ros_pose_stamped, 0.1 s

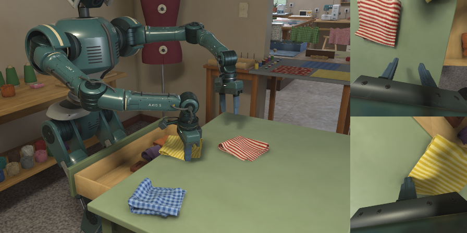R 562 -84 814, -8 10 -99, -75 65 13, 0. L 584 210 903, 10 -3 -99, -96 25 -11, 54. Base. Camera 1108 -981 1362, -52 78 -35, 84 55 -2
right_pose: {position: {x: 0.5625, y: -0.0838, z: 0.8144}, orientation: {x: 0.416, y: -0.907, z: -0.062, w: 0.017}}
right_gripper: {position: 0.0000}
left_pose: {position: {x: 0.5843, y: 0.2096, z: 0.9025}, orientation: {x: -0.612, y: 0.789, z: -0.046, w: 0.031}}
left_gripper: {position: 0.0537}
base: {forward: 0.0000, left: 0.0000, turn_left: 0.000}

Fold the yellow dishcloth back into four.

right_pose: {position: {x: 0.5605, y: -0.0809, z: 0.8115}, orientation: {x: 0.417, y: -0.909, z: -0.014, w: -0.005}}
right_gripper: {position: 0.0004}
left_pose: {position: {x: 0.5844, y: 0.2096, z: 0.9027}, orientation: {x: -0.613, y: 0.788, z: -0.046, w: 0.031}}
base: {forward: -0.0001, left: 0.0000, turn_left: 0.000}
